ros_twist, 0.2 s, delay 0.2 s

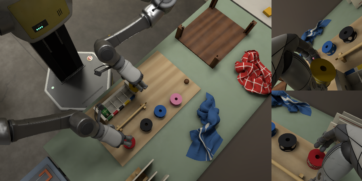R 684 -92 102, -10 30 -95, 98 17 -5, 78, tips 11 4 134, 26 98 136, 7 98 136, -11 43 71. L 571 109 132, 10 22 -97, -98 -16 -14, 53, tips 13 -15 134, 26 -85 135, 7 -83 135, -11 -46 60. Base. Camera 849 -164 1093, -25 24 -94, 69 72 0

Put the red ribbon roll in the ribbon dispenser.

right_twist: {linear: {x: 0.070, y: -0.015, z: -0.042}, angular: {x: 0.72, y: 0.07, z: 0.09}}
right_gripper: {position: 0.078}
right_thumb: {thumb_x: 0.000, thumb_y: 0.000, thumb_z: 0.000}
right_index: {index_x: 0.000, index_y: 0.000, index_z: 0.000}
right_middle: {middle_x: 0.000, middle_y: 0.000, middle_z: 0.000}
right_ring: {ring_x: 0.000, ring_y: 0.000, ring_z: 0.000}
left_twist: {linear: {x: -0.039, y: -0.116, z: -0.017}, angular: {x: 0.68, y: 0.16, z: -0.17}}
left_gripper: {position: 0.038}
left_thumb: {thumb_x: 0.000, thumb_y: 0.000, thumb_z: 0.000}
left_index: {index_x: 0.000, index_y: 0.000, index_z: 0.000}
left_middle: {middle_x: 0.000, middle_y: 0.000, middle_z: 0.000}
left_ring: {ring_x: 0.000, ring_y: 0.000, ring_z: 0.000}
cmd_vel: {linear: {x: 0.000, y: 0.000}, angular: {z: 0.00}}
